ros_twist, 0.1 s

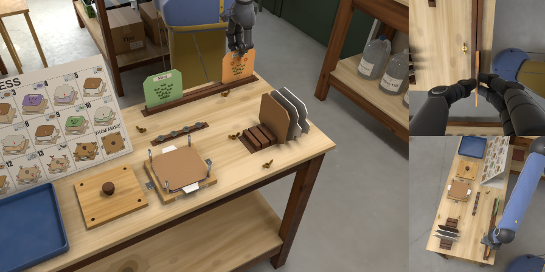R 550 29 1002, -1 -1 -100, -97 -25 1, 0, tips 0 -10 176, 15 9 177, -15 10 177. Base. Camera 1572 -300 1626, -70 14 -70, 20 98 0

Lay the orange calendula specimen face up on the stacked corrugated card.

twist: {linear: {x: 0.016, y: -0.013, z: 0.111}, angular: {x: 0.03, y: -0.17, z: 0.00}}
gripper: {position: 0.000}
thumb: {thumb_x: 0.000, thumb_y: 0.000, thumb_z: 0.000}
index: {index_x: 0.000, index_y: 0.000, index_z: 0.000}
middle: {middle_x: 0.000, middle_y: 0.000, middle_z: 0.000}
cmd_vel: {linear: {x: 0.000, y: 0.000}, angular: {z: 0.00}}
